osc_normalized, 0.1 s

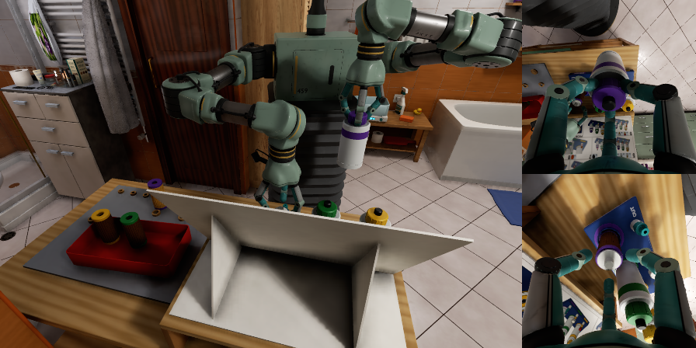R 502 -143 167, 0 0 -100, -26 96 0, 56, tips 0 -36 147, 31 18 147, -31 18 147. L 356 72 353, 0 0 -100, -19 98 0, 37, tips 0 26 143, 22 -12 144, -27 -13 145. Base. Camera 1042 -192 626, -83 0 -55, 1 100 -2

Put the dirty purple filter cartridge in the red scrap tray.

[0.002, 0.002, -0.033, 0.000, 0.000, 0.000, 0.35, 0.000, 0.011, 0.000, 0.000, 0.000, 0.000, 0.000, 0.000, 0.000, 0.000, 0.000, 0.000, 0.000, 0.000, 0.000, 0.68, 0.000, 0.000, 0.000, 0.000, 0.000, 0.000, 0.000, 0.000, 0.000, 0.000, 0.000, 0.000]
